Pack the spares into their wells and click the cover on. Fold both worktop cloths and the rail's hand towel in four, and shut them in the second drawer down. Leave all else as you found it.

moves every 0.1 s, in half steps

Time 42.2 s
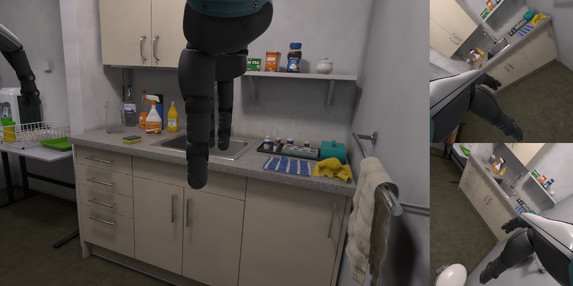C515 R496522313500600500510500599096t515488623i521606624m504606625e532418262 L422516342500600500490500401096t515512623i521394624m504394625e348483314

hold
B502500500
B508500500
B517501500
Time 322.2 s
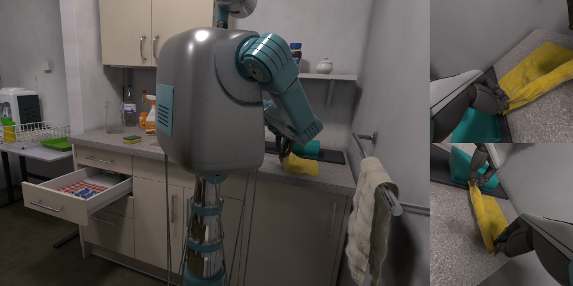C515 R577588541500600500597500525000t513542624i521547625m504549625e571541463 L596588589500600500403500523000t514460625i522448626m503449625e502533589

R475518508499496506500e504486514 L475518506501500506500
R475516506497496507500e504486514 L475516506501500506500
R475516506497498507500e502486514 L473516506503500508500
R475516506499498506500e496494511 L473518506503500508500
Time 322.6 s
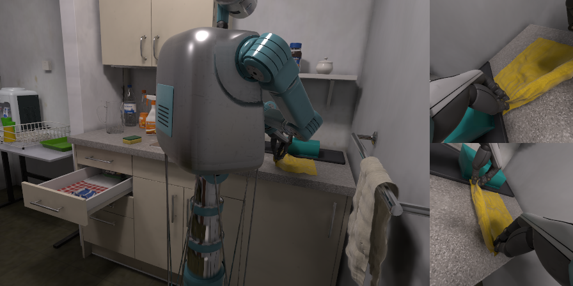C515 R571591543496600498596505527000t513542624i521547625m504549625e572539466 L590591591495600502403495523000t514460625i522448626m503449625e499533590

R475516508499498506500e489502510 L477516506501500506500
R477520508497498507500 L477518508501500506500
R477520508497498509500 L477520508501500508500
R477520510497498509500 L477520510501500508500
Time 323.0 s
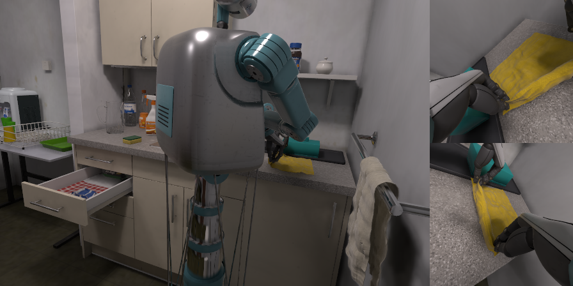C515 R566595545490599497595510528000t513542624i521547625m504549625e569539468 L585595592491600503403490523000t514460625i522448626m503449625e497534591

R479522507499500506500 L479522507501500508500
R479522507499500504500 L479522507
R481522507500500500500 L481524507500500500500
R481522507501500494500 L483522509499500494500
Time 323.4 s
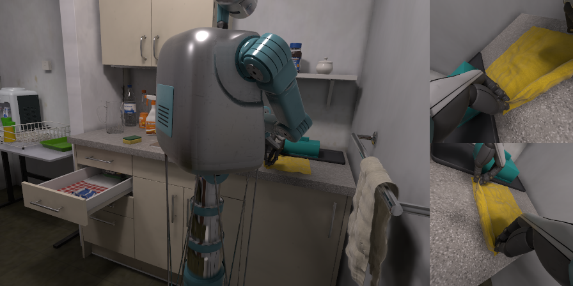C515 R562599546488599496595512528000t513542624i521548625m504549625e565541470 L581599594488599503403488523000t514460625i522448626m503449625e494535591

R479516507503500491500 L479516509498500490500e469502507
R479508507504500489500 L477508510498500488500e463498510
R485504505 L485504505
hold
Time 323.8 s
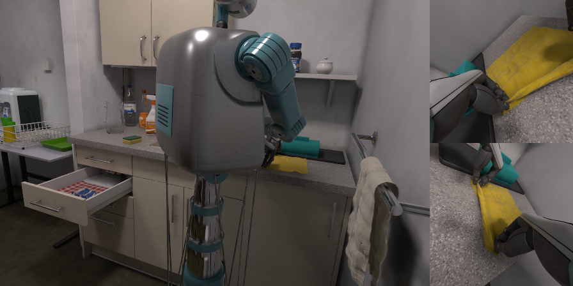C515 R558602548495600498596506528000t513542624i521547625m504549625e561541472 L577602595495600502403495523000t514460625i522448626m503449625e488535593

L500500500
hold
R500500500t509545471
Rt508539477i497475485m501488492 Lt503481492i498512495m501503498
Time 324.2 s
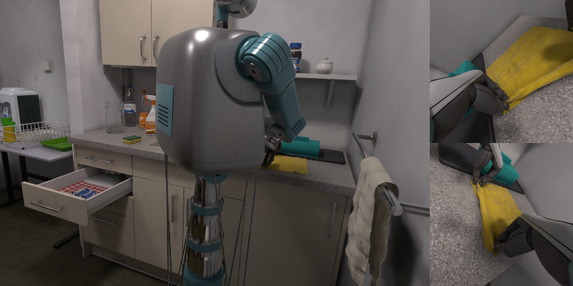C515 R559602547494600498596506528000t513542624i521547625m504549625e560542472 L577602595495600502403494523000t514460625i522448626m503449625e488535593

Rt504516493i499498498m500503498 Lt502497497i499498499m501493500
Rt502489500i501517501m500516500 Lt502513499i499484500m501483500
Rt502479501i501521502m500520501 Lt502518500i500481500m500482501
Rt503476501i500522499m500519500 Lt501518501i500483500m500487501
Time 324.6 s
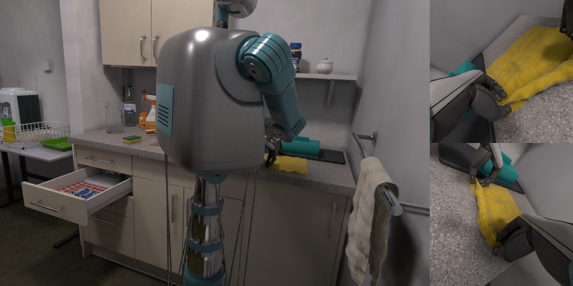C515 R559602547494600498596506528021t515530624i522565626m504566625e561541472 L577602595495600502403494523026t515473624i521433626m504432625e488535593

Rt501486500i499513499m500509500 Lt500509501i500493500
Rt500496500i499504499
Ri500499500m500499500
Rt500501500
Rt500501500 Lt500499500
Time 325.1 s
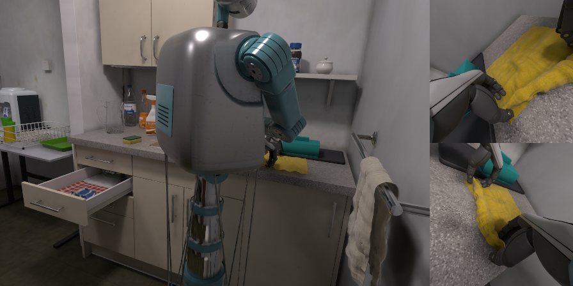C515 R559602547494600498596506528034t515522624i521572625m504571625e560542472 L577602595495600502403494523034t515478625i521429626m504428626e488535593

hold
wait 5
R500492500500500498500 L500492500500500498500
R500478500501502496500 L500478500499502496500
R500466500501504494500 L500466500497502494500
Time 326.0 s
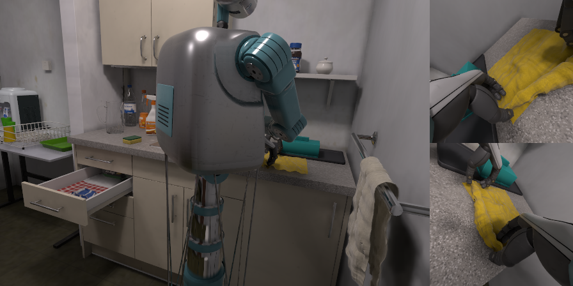C515 R559599548497600499596504527034t515522624i521572625m504571625e561541472 L577599595497600501403496524034t515478625i521429626m504428626e487535593

R502460498501504494500 L504460499497502494500
R510462498501508494500 L512460500499504494500
R524468496501516496500 L524466496499508494500
R534476495501520496500 L531476493497508496500
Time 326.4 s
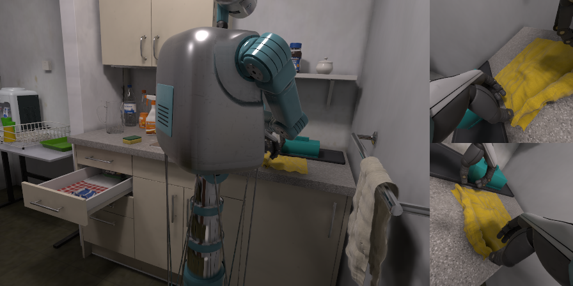C515 R562591547500600500598500519034t515522624i521572625m504571625e562539473 L581591595501600500404501528034t515478625i521429626m504428626e487533595

R539484494499522496500 L535484492498508498500
R541488493500524498500e511484508 L538488494500510498500
R541488493500524498500e516480510 L537490492500510498500
R538490494500522498500e513480508 L533490493500508498500
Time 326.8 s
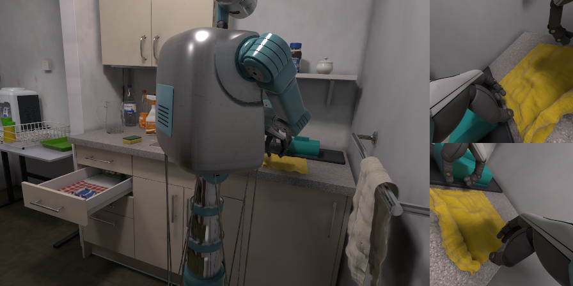C515 R571588545502600500600498502034t515522624i521572625m504571625e565537474 L588588593502600499406502534034t515478625i521429626m504428626e495532593

R532492495500518498500e513478508 L527492494500506498500
R520494497500512498500e511482506 L518494497500504498500
R510496498
hold
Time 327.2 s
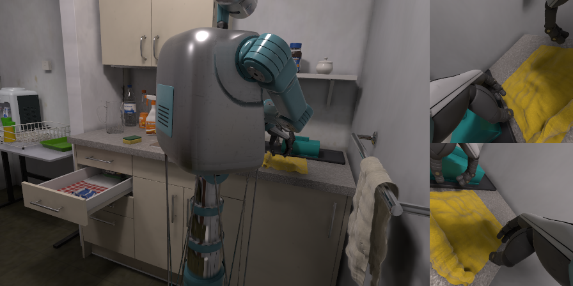C515 R575587545503600499600497494034t515522624i521572625m504571625e567533476 L592587592503600499407503536034t515478625i521429626m504428626e499532591

hold
R500502500 L500502500
R504512497502504500500 L502512502
R507524495502510500500 L505524503500498500500
R511534494500514500500 L505532503500496500500
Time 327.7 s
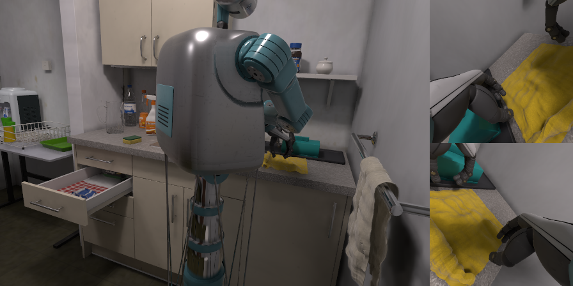C515 R576590544503600500600497491034t515522624i521572625m504571625e566534476 L592590593503600499407503536034t515478625i521429626m504428626e500533591

R511538494500514500500 L504538501500496500500
R510540496500512500500 L503542504500496500500
R508540497500508500500 L502542502
R504536497 L500536502
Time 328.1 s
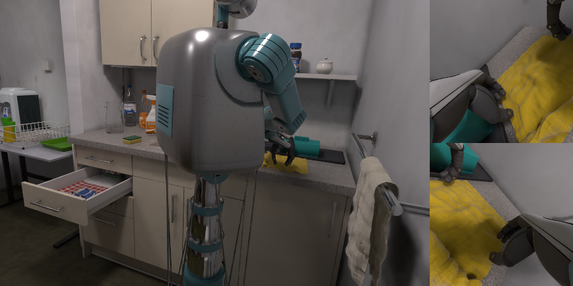C515 R577598543503600499598497483034t515522624i521572625m504571625e562536477 L593598593503600499406503533034t515478625i521429626m504428626e502535587

R502528500 L500528500
R500516500 L500516500
hold
hold
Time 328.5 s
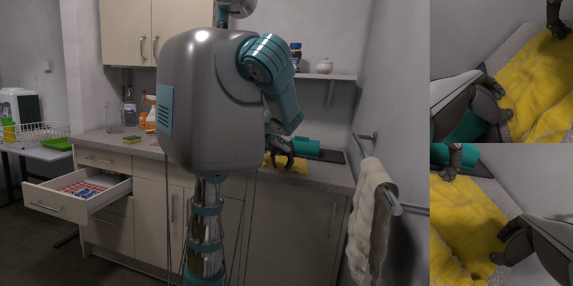C515 R578602543503600499598497482034t515522624i521572625m504571625e560537477 L593602593503600499406503533034t515478625i521429626m504428626e503537586

hold
R500502500
L500504500
R500504500
L500506500
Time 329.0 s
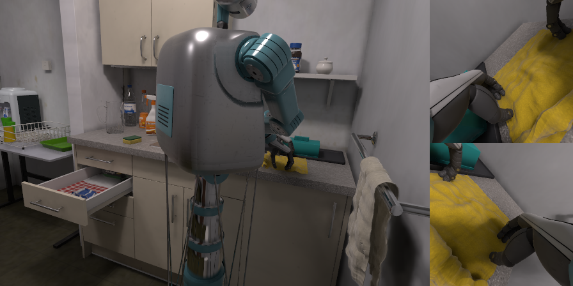C515 R578603543503600499598497482034t515522624i521572625m504571625e560537477 L593603593503600499406503533034t515478625i521429626m504428626e504537586

R500504500 L500506500
R500504500
hold
L500506500
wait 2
Rt500504500i500496500m500496500 Lt500494500i500506500m500506500
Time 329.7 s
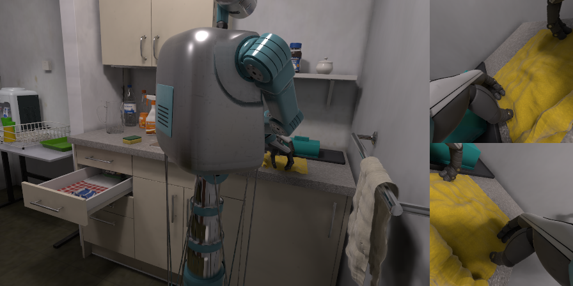C515 R578603543503600500598497482034t515523624i521572625m504571625e559537477 L593603593503600499406503533034t515478625i521429626m504428626e504537585

R502506500
Rt500504500i500496500m500496500 Lt500494500i500506500m500506500
Rt500504500i500496500m500496500 Lt500494500i500506500m500506500
Rt500504500i500496500m500496500 L500508500t500495500i500506500m500506500
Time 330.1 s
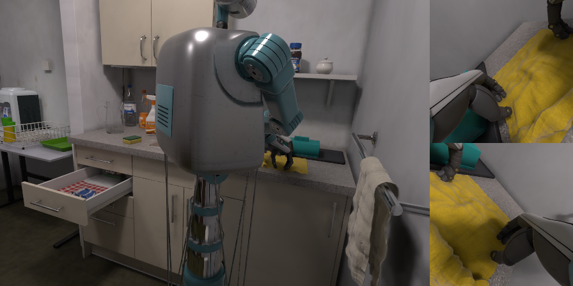C515 R577603543503600500598497483025t515526624i521567625m504566625e559537477 L593603593503600499406503533021t515472625i521436626m504436626e504537585

Rt500504500i500496500m500496500 Lt500495500i500506500m500506500
Rt500504500i500496500m500496500 Lt500494500i500506500m500506500
Rt500504500i500496500m500496500 L500506498t500494500i500506500m500506500
Rt500504500i500496500m500496500 Lt500494499i500507499m500506499
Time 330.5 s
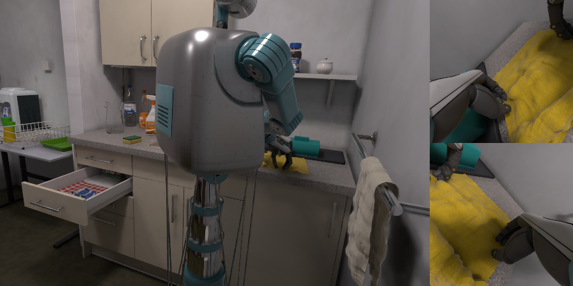C515 R578603543503600500598497483016t515530624i521562625m504561625e559537477 L593603593503600499406503533007t515466625i521443626m504443626e504537585

Rt500504500i500496500m500496500 Lt500494499i500507499m500506499
Rt500504500i500496500m500496500 Lt500495500i500506500m500506500
Rt500504500i500496500m500496500 L498506500t500496500i500505499
Rt500504500i500496500m500495500 L498508500t500494500i500505499m500505500
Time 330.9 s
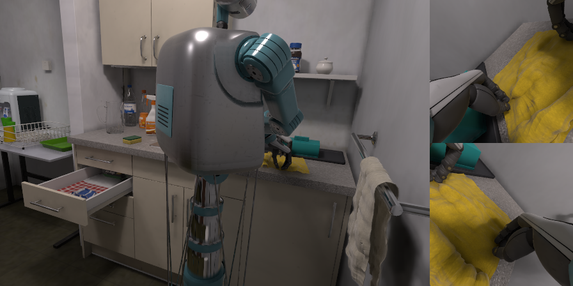C515 R578603543503600500598497483007t515535624i521557625m504556625e559537477 L593603593503600499406503533000t515462625i521450625m504449626e504537585

Rt500504500i500495500m500495500 Lt500493499
Rt500504500i500495500m500495500 Lt501488496i499504498m500505497
Rt500504500i500495500m500495500 Lt502480493i498511496m501507496
Rt500505500i500495499m500495500 Lt503475490i498514494m501509495
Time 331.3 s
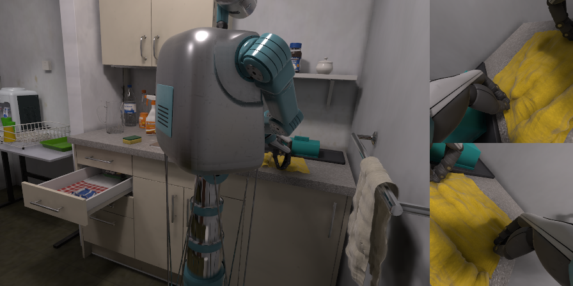C515 R578603543503600500598497482000t515538624i521552626m504550625e559537477 L593603593503600499406504533000t514460625i521453624m504450626e504537585

Rt500505500i500494499
Rt500506500
Rt501506500
Ri499497499
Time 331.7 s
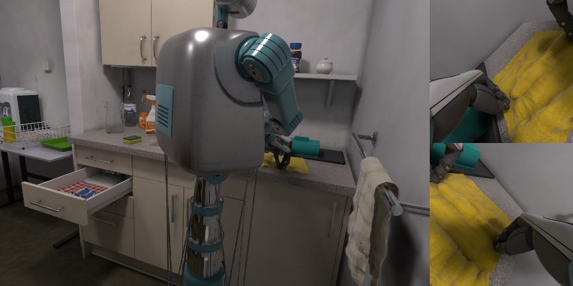C515 R578603543503600500598497483000t514541626i522549625m504548626e559537477 L593603593503600499406504533000t514460625i521454624m504450626e504537585

Rt501511496i498492497m500496498
Rt502520492i498487494m501493496
Rt503526489i498483492m501492495
Rt503524490i496485493
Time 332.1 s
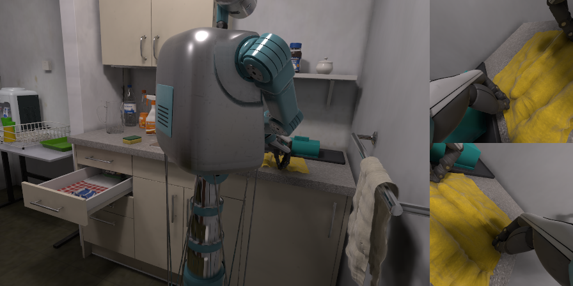C515 R578603543503600500598497482000t514544625i523547625m504547625e559537477 L593603593503600499406504533000t514460625i521454624m504450626e504537585

hold
Rm501493496
hold
hold
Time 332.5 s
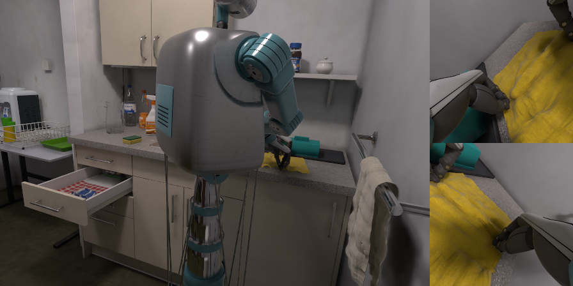C515 R578603543503600500598497482000t514546624i524547625m503547625e559537477 L593603593503600499406504533000t514460625i521454624m504450626e504537585

R500506500
hold
L498510502
hold
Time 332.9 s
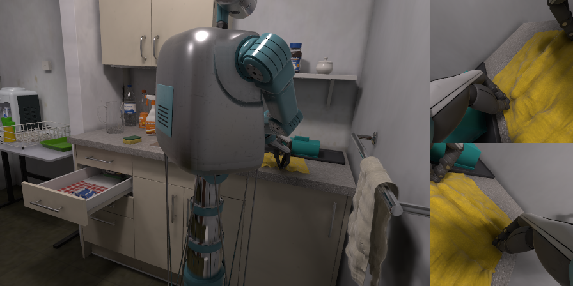C515 R578603543503600500598497482000t514546624i524547625m503547625e559537477 L593603593503600499406504533000t514460625i521454624m504450626e504537585

L498508502
hold
R502508498
R502506498
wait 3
R504494499t503516494i496490496m501496498
R506488499t502497500i498505501m500509501
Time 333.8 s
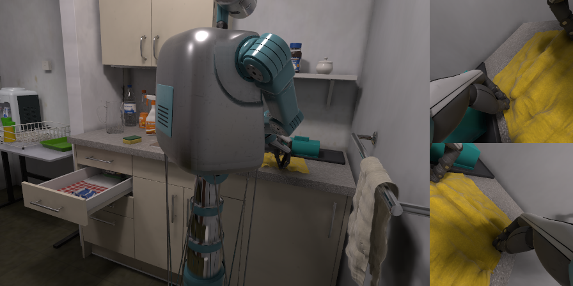C515 R578602543503600500598497482000t513546624i522548625m503548625e560537477 L593603593503600499406504533000t514460625i521454624m504450626e504537585

R510482500t502475501i500522502m500529503
R512482500t503470500i500531500m501529500
R514486500t502474500i500526500m502517499
R516490497500498500500t500487499i499514498m501509498
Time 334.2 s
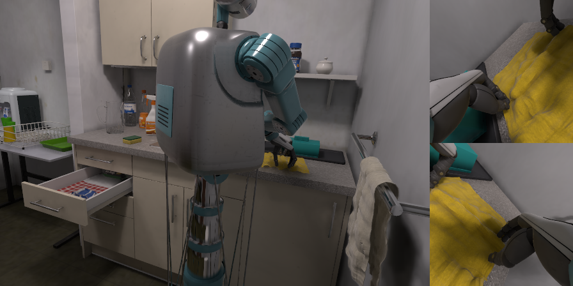C515 R580599543503600500598497482044t515517625i522577626m504575626e562536476 L593603593503600499406504533000t514460625i521454624m504450626e504537585

R512494498
hold
Ri500501500
R500502502
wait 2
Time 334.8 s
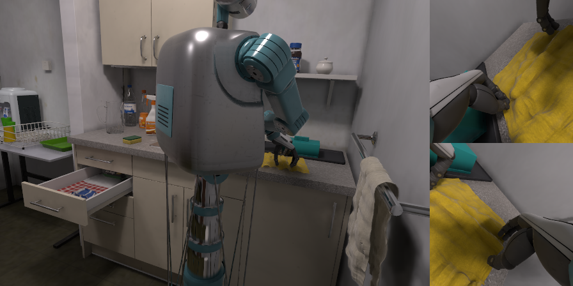C515 R581598543503600500599497483050t515514624i521580625m504579625e563536476 L593603593503600499406504533000t514460625i521454624m504450626e504537585

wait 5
R507504503
R511508504498502498500
R509510505
R505512503
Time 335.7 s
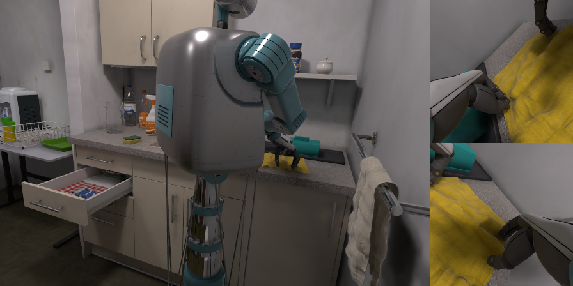C515 R583599543504600499598496482050t515514624i521580625m504579625e562536477 L593603593503600499406504533000t514460625i521454624m504450626e504537585

R502514502
R502514500
hold
R500504502
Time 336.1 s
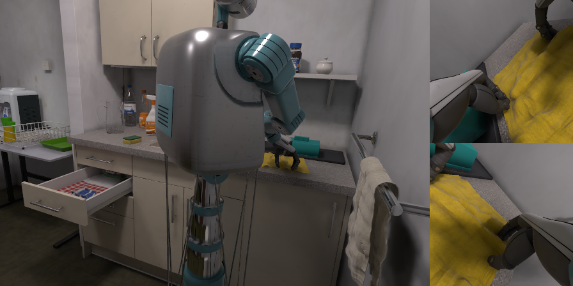C515 R583602543504600499598496482050t515514624i521580625m504579625e561536477 L593603593503600499406504533000t514460625i521454624m504450626e504537585

hold
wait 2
R500502500
R502504500
R502506500
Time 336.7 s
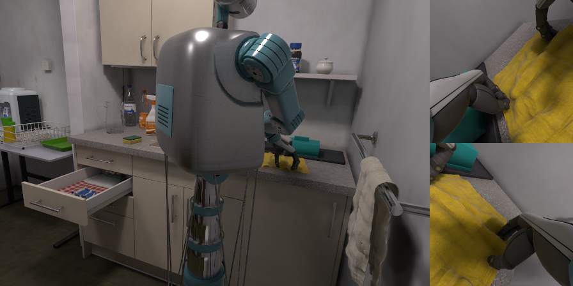C515 R583602543504600499598496482050t515514624i521580625m504579625e561536478 L593603593503600499406504533000t514460625i521454624m504450626e504537585

R500506500
R500506502
hold
R500506500
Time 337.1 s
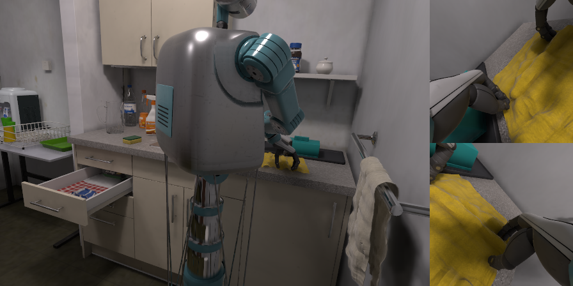C515 R583603543504600499598496482050t514515624i521580625m504579625e560536478 L593603593503600499406504533000t514460625i521454624m504450626e504537585

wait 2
Rt501505500i500495500m500495500
hold
Ri500495500m500495500
Rt500504500i500495500m500495500
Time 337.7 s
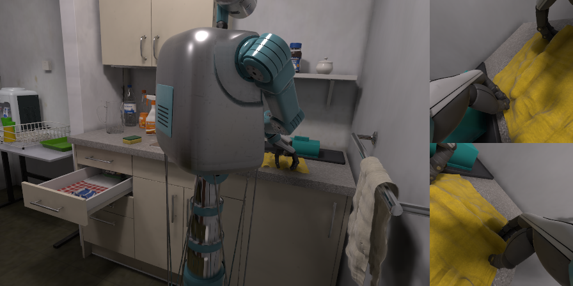C515 R583603543503600499598497482042t515517624i521575625m504574625e560536478 L593603593503600499406504533000t514460625i521454624m504450626e504537585

R502506500t500504500m500495500
Ri500496500m500495500
R502508500t500504500i500496500m500495500
Rt501504500i500496500m500495500
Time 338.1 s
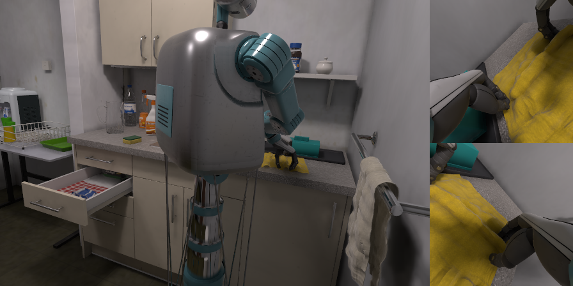C515 R583603543503600499598497482034t514520624i521570625m504568625e560536478 L593603593503600499406504533000t514460625i521454624m504450626e504537585

Rt501504500i500496500m500495500
R502506498t501504500i500496500m500495500
Rt501505500i500496500m500495500
Ri500496500m500495500
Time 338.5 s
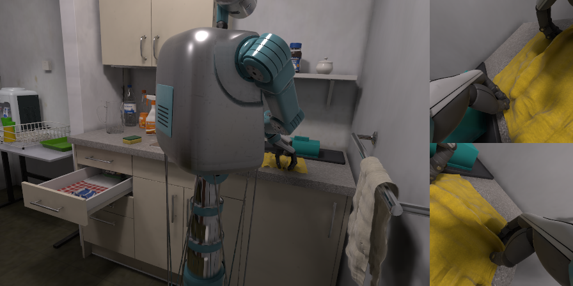C515 R583603543503600499598497482025t515523624i521564625m504562625e560536478 L593603593503600499406504533000t514460625i521454624m504450626e504537585

R502508500t500505500i500496500m500495500
Ri500495500m500495500
Rt500505500i500495500m500495500
Rt501505500i500495500m500495500
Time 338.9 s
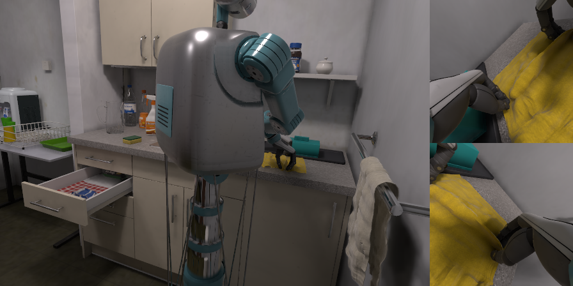C515 R583603544503600499598497482015t514527624i521559625m504556625e560536478 L593603593503600499406504533000t514460625i521454624m504450626e504537585

R502506498t501505500i500495500m500495500
Rt501505500i500495500m500495500
Rt500505500i500495500m500495500
R502508500t500505500i500494499m500495499
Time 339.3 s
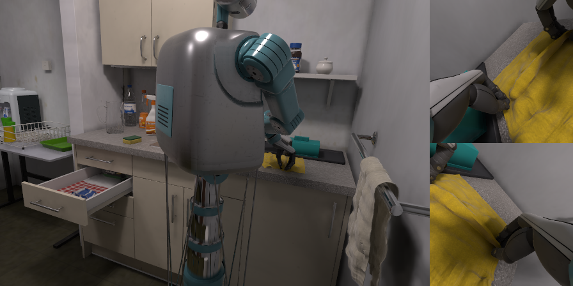C515 R583603543504600499598496482004t515532624i521553626m504550626e560536478 L593603593503600499406504533000t514460625i521454624m504450626e504537585

Rt500505500i500494499
Rt500502500i500497500m500499500
R502508498t501510497i499494497m500496498
Rt502518494i498488495m501493497
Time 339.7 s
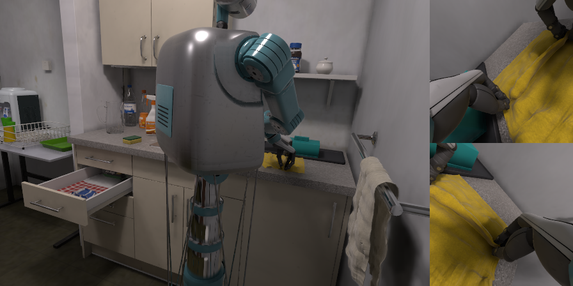C515 R583603543504600499598496482000t514533625i521549625m504548626e560536478 L593603593503600499406504533000t514460625i521454624m504450626e504537585

Rt503524492i498486494m501491496
R500506498
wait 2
Rt504524491
R500508500
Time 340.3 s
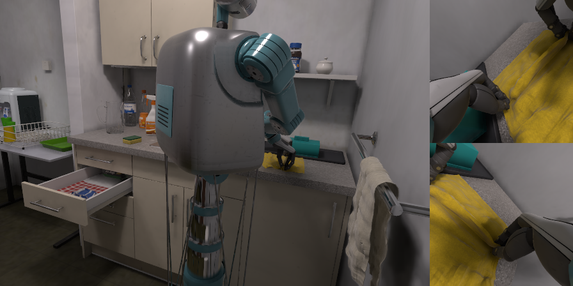C515 R583603543504600499598496482000t514534625i521548625m503547626e560536478 L593603593503600499406504533000t514460625i521454624m504450626e504537585

hold
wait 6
R500506498
hold
hold
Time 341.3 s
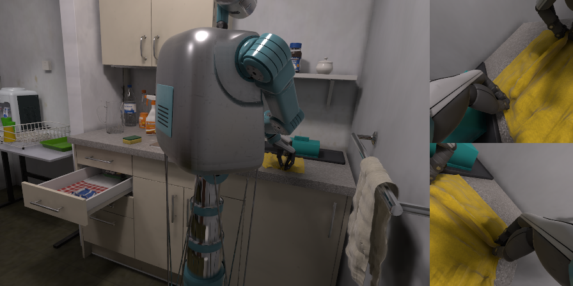C515 R583603543504600499598496482000t514534625i521548625m503547626e560536478 L593603593503600499406504533000t514460625i521454624m504450626e504537585

R500508500
hold
hold
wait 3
R502500498 L498500500
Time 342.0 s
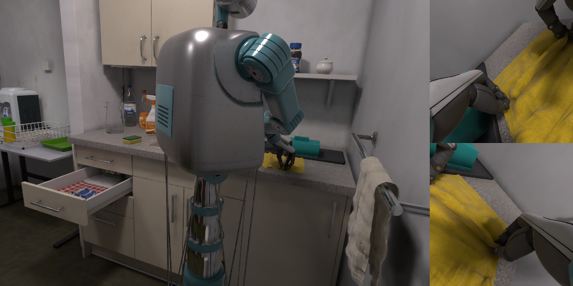C515 R583603543504600499598496482000t514534625i521548625m503548626e560536478 L593603593503600499406504533000t514460625i521454624m504450626e504537585

R502492498 L498492500
R502484500500498500500 L498484500
R502478500 L498478498
R502476498502498502500 L500476500
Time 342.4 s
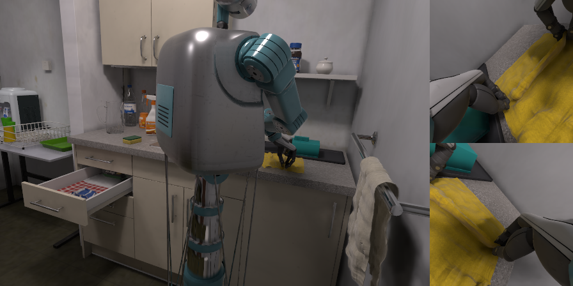C515 R584599543504600499599496483000t514534625i521548625m503548626e562536477 L593599593503600499406503533000t514460625i521454624m504450626e502536587

R500478500502496502500 L500478500
R502480500 L500480500
R502482500 L500482500
L500488500
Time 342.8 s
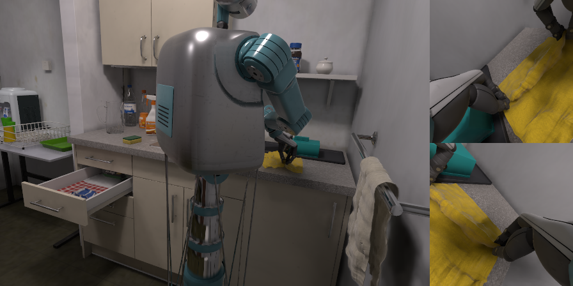C515 R584595543503600500599497485000t514534625i521548625m503548626e565536475 L593595593503600499406503533000t514460625i521454624m504450626e501535588

R500498500
R500500500
hold
R500498500 L500498500
R500488500500496500500 L500488500500498500500
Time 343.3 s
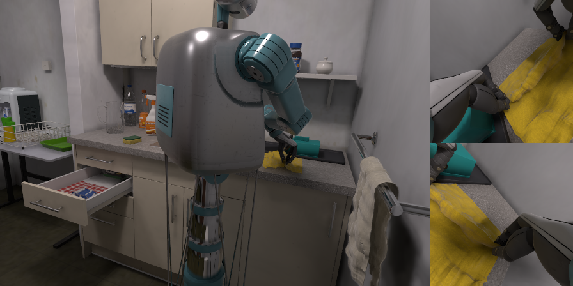C515 R584595543503600500599497485000t514534625i521548625m503548626e565535475 L593595593503600499406503533000t514460625i521454624m504450626e501535589

R502476500500494500500e522486496 L498476500500494500500
R504466499500494500500e530476497 L498466500500494500500
R504462499498492500500e528476498 L496462501500494500500
R504460499498492500500 L496460501500492500500
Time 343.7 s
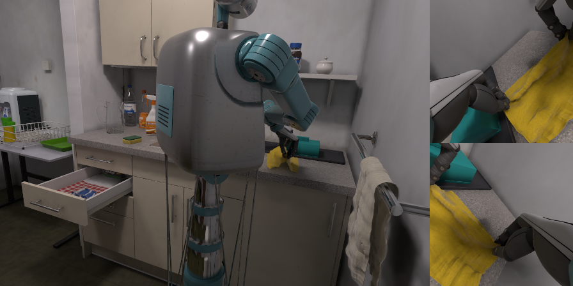C515 R585587543503600499600497491000t514534625i521548625m503548626e571532474 L592587593503600499404503529000t514460625i521454624m504450626e499533591

R504460499500492500500 L496460499500492500500
R502460500500490500500e525476494 L496460499500492500500
R504460499500490500500e530468497 L496460499500492500500
R508460499500488500500e529470493 L494460499500490500500
